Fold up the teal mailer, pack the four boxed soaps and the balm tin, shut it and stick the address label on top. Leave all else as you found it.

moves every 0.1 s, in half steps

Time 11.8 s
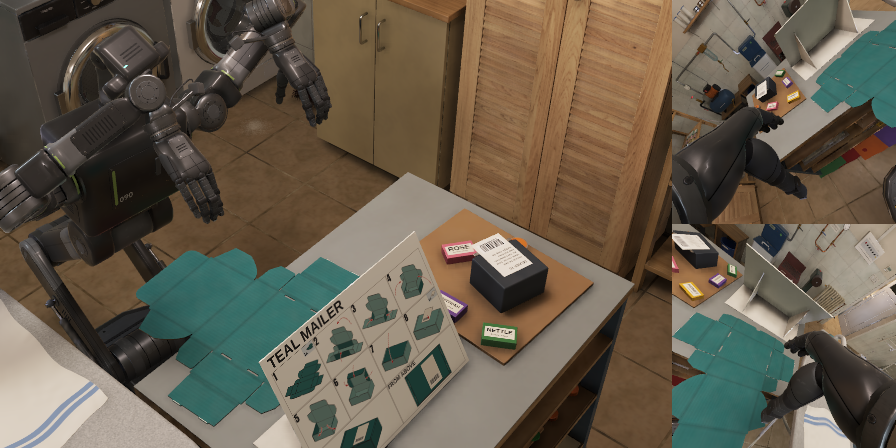C541 R432777591500600500568500427096t515488623i521606624m504606625r487607622l472604602e353756568 L478784675500600500432500573096t515512623i521394624m504394625r487393622l472396602e467770764

R498498498 L498498498
R496492500 L496492500
R494480503e506494499 L494480501e487476507
R494462505500500498500e506482499 L494464503500500498500e477452514
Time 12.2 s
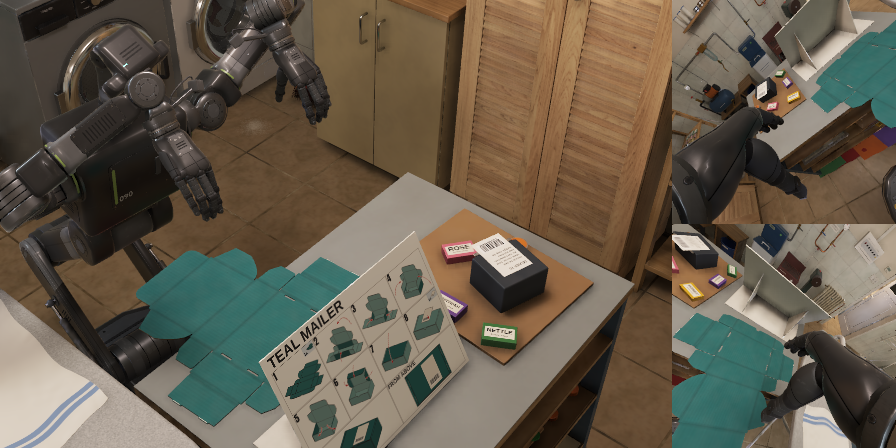C541 R432775592500600500568500427096t515488623i521606624m504606625r487607622l472604602e353755568 L478782675499600499432500573096t515512623i521394624m504394625r487393622l472396602e467768765

R494448503e506470503 L494448503e473434516
R494440503e505462508 L494440503e473430512
R496446500498500500500e503462508 L496444500e479434508
R498452498e501462508 L500452498e483440510
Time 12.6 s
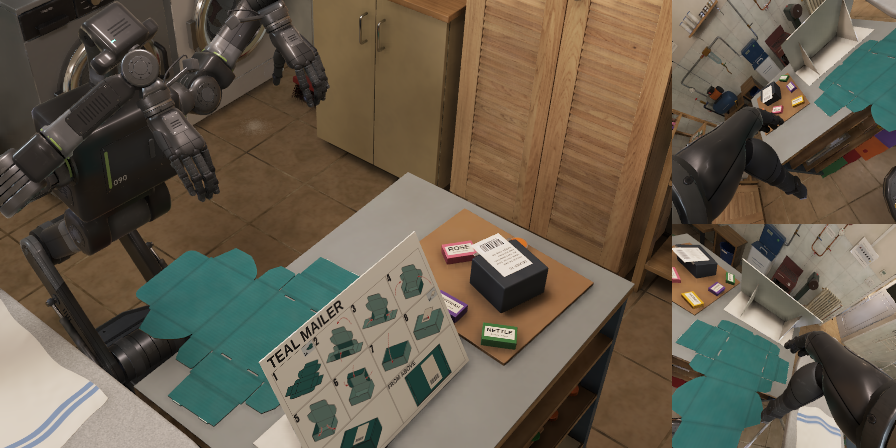C541 R431764593501600499568499427096t515488623i521606624m504606625r487607622l472604602e354749569 L477771676500600499432501573096t515512623i521394624m504394625r487393622l472396602e461755767

R500458496e499462506 L500456498e487444509
R500458496e497462506 L500456498e487444507
R500460498e499462506 L498456496e488446505
R500460498e499464506 L498458496e488448505
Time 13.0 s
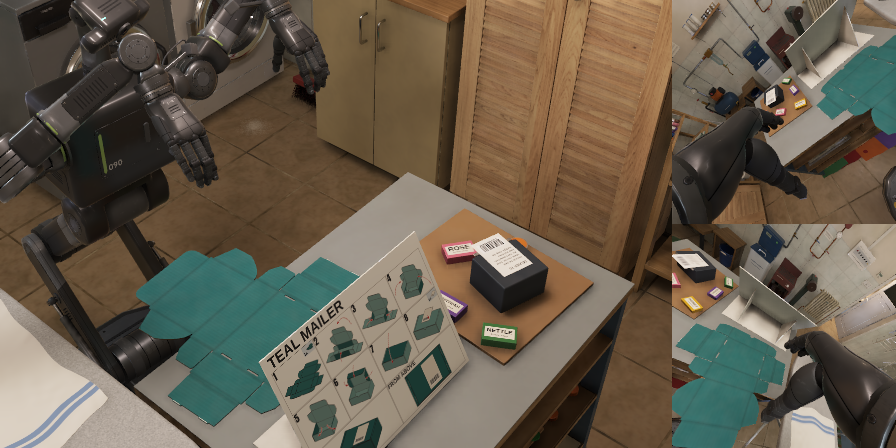C541 R431756592501600499568499427096t515488623i521606624m504606625r487607622l472604602e354741571 L477763676500600499432501573096t515512623i521394624m504394625r487393622l472396602e459743768

R500462496e498466504 L500460496e490450505
R500460496502500500500e498466504 L500460498e490450505
R500462496e500466502 L500460496e492448505
R500464496e500466502 L500464496e494448505
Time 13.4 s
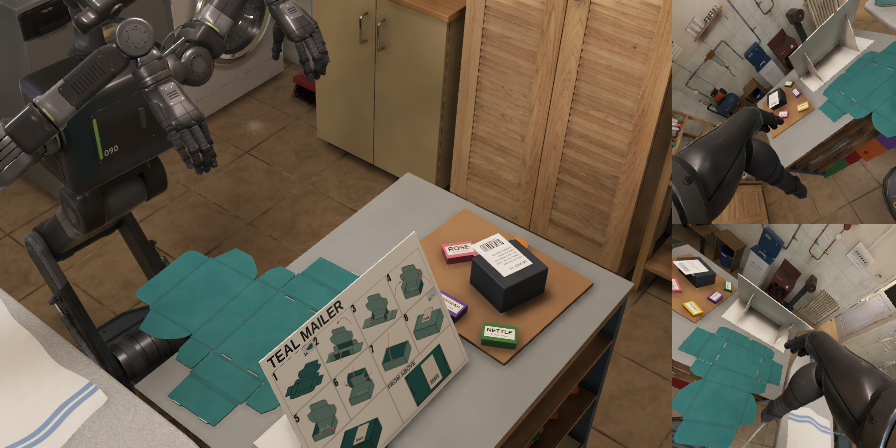C541 R432748592500600500568500427096t515488623i521606624m504606625r487607622l472604602e354734571 L478755676500600499432501573096t515512623i521394624m504394625r487393622l472396602e457733768

R500478496e500474498 L500476496e498458504
R500492496e500490498 L500490496500500502500e498478502
Le500494500
hold
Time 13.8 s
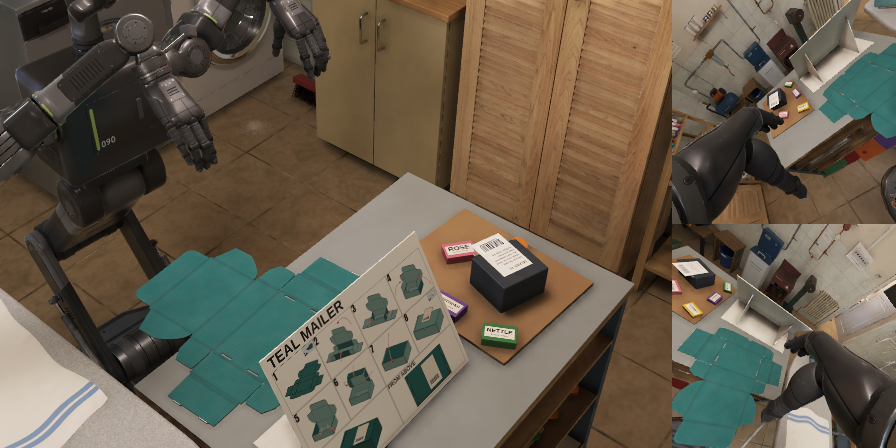C541 R432747592500600500568500427096t515488623i521606624m504606625r487607622l472604602e354731571 L478754675499600500432500573096t515512623i521394624m504394625r487393622l472396602e456728769

hold
hold
hold
B506498507
B518493521
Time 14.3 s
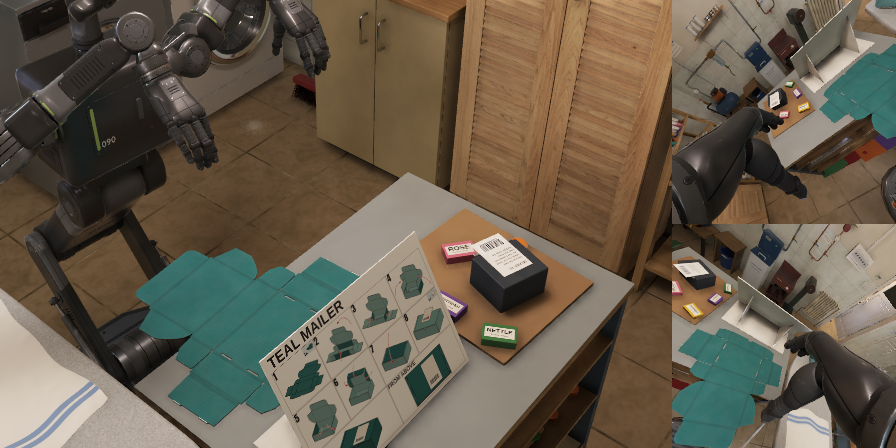C541 R433746592501600500569499428096t515488623i521606624m504606625r487607622l472604602e355731570 L478753676499600499431500572096t515512623i521394624m504394625r487393622l472396602e456728769

B533488538
R505504484502500502500 L505500484502500500500 B544485550
B547484553
B541486545
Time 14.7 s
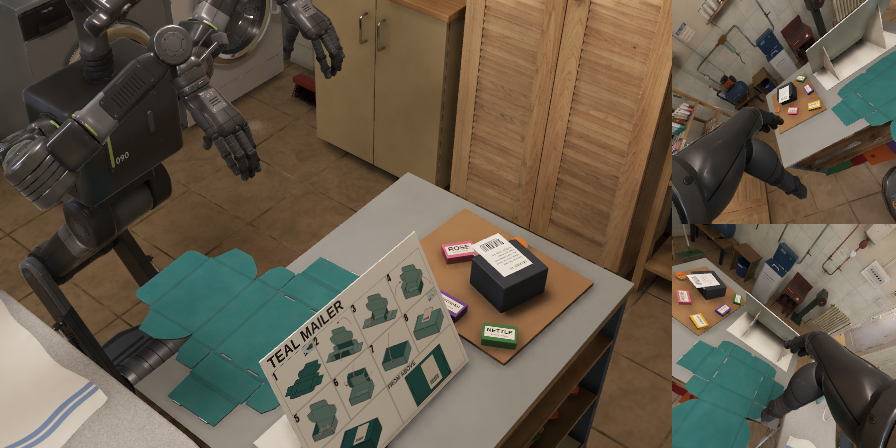C541 R454747582500600501578501438096t515488623i521606624m504606625r487607622l472604602e376731554 L487754672499600500421499562096t515512623i521394624m504394625r487393622l472396602e451726763

B527491530
hold
hold
hold
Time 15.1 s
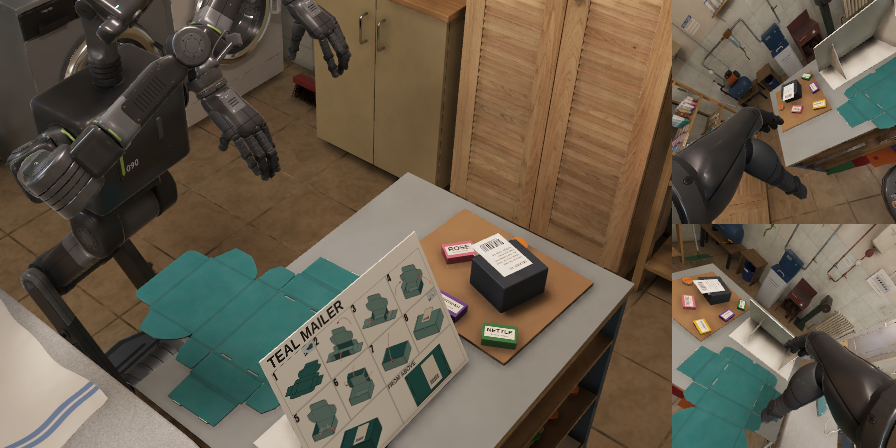C541 R458746584500600500581500441096t515488623i521606624m504606625r487607622l472604602e386731548 L488753674500600499419500559096t515512623i521394624m504394625r487393622l472396602e450728762

hold
hold
hold
hold
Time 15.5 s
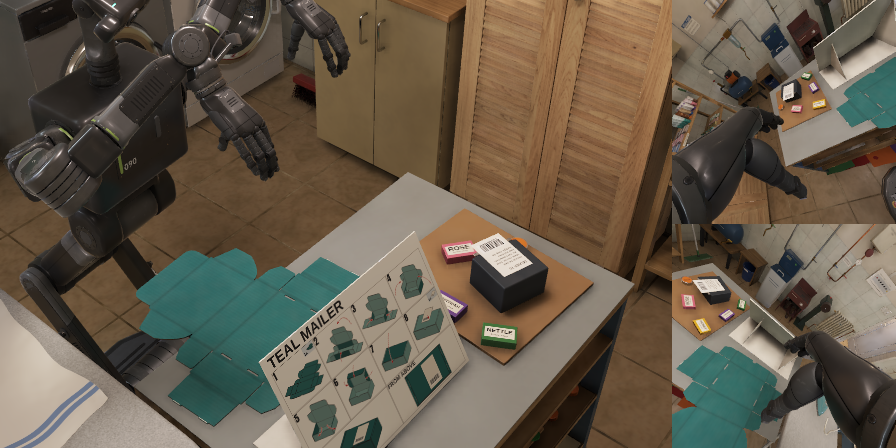C541 R459746582500600500580500441096t515488623i521606624m504606625r487607622l472604602e385731548 L488753673500600500419500559096t515512623i521394624m504394625r487393622l472396602e450727761

hold
L496498504
hold
hold
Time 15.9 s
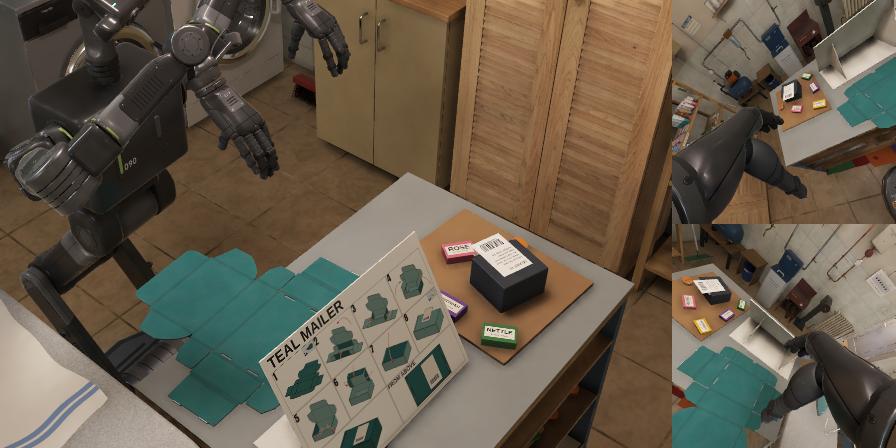C541 R458746583500600500581500441096t515488623i521606624m504606625r487607622l472604602e386731548 L488753674500600499419500559096t515512623i521394624m504394625r487393622l472396602e450728762

Ri500501500
Rt500496498i500506497m500503498r500501500
Rt499488494i500517491m500510494r500506497l500503498
Rt499481489i500520487m500517489r500513492l500507495
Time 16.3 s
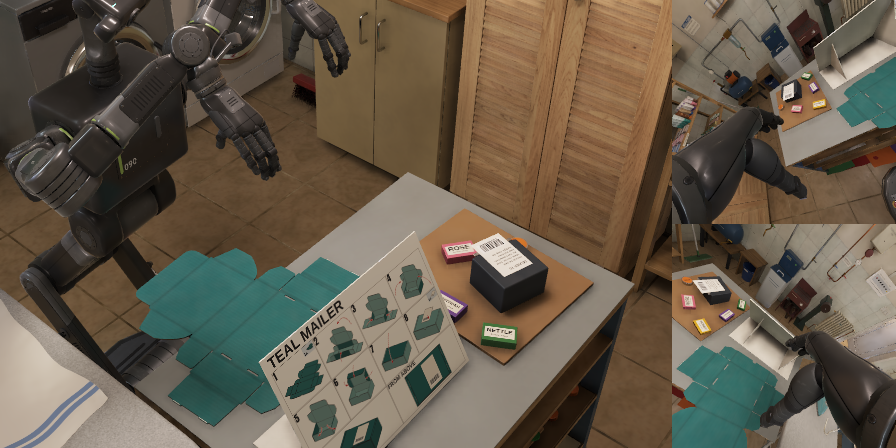C541 R459746583500600500581500441096t515480619i521615620m504613621r487611620l472606601e386731548 L488753674500600500419500559096t515512623i521394624m504394625r487393622l472396602e450727762

Rt501481487i500519486m500517488r500520486l498515488
Rt498488490i500510490m500510492r500514489l498516486
Rt501495495i500505494m500508494
Rt500498497r500505495
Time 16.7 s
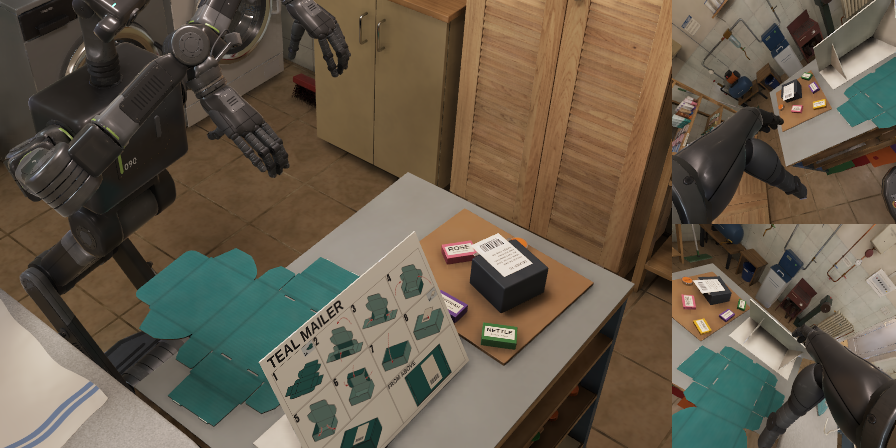C541 R459746583500600500581500441096t515464608i521629608m504629610r487627607l470622587e386731548 L488753674500600500419500559096t515512623i521394624m504394625r487393622l472396602e450728762

Rt501499498r500504497l499504495
Rm500501499
R500500500502500500500
R503504506508498497500
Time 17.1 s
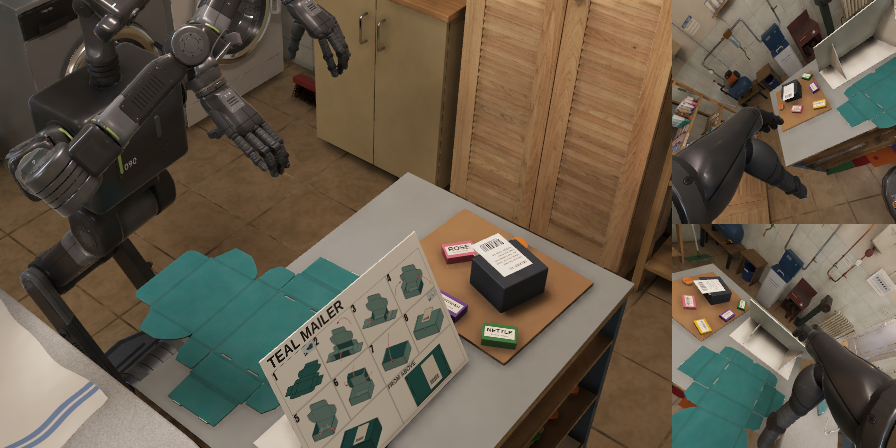C541 R459746583500600501581500441096t515464606i521629607m504631608r487631605l469625584e386731548 L488753674500600500419500559096t515512623i521394624m504394625r487393622l472396602e450728762

R505508514514498497500
R508512521522498494500e497510492
R509514531530498493500e495512490
R510514541538496493500e495518486
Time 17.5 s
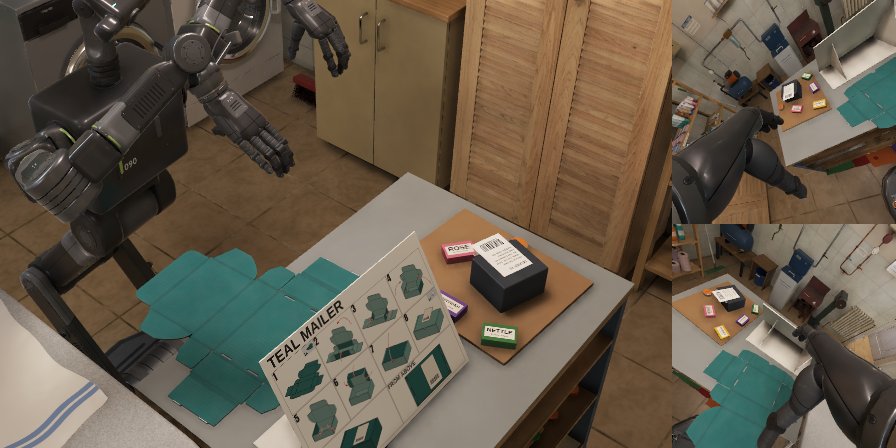C541 R461749590504598517582507443096t515464606i521629607m504631608r487631605l469625584e386733547 L488753674500600500419500559096t515512623i521394624m504394625r487393622l472396602e450728762

R510514549545496492500e499526484
R511510557553498491500e496530482
R508506564564502492500e494534480
R504496568572504496500e496538480
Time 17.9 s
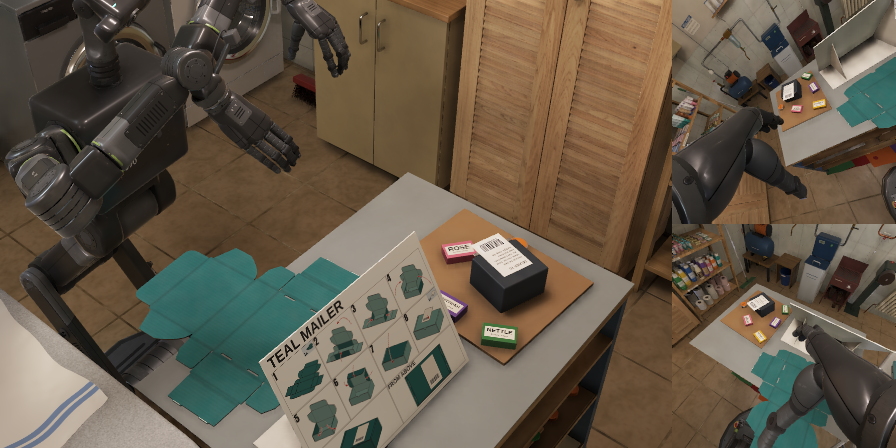C541 R463750603508585552583524449096t515464606i521629607m504631608r487631605l469625583e385739544 L488754674500600500419500559096t515512623i521394624m504394625r487393622l472396602e450728762

R500484572580504499500e494542478
R496470571587506503500e490544477
R492456565595510508500e488548477
R489440553604512513500e484548477
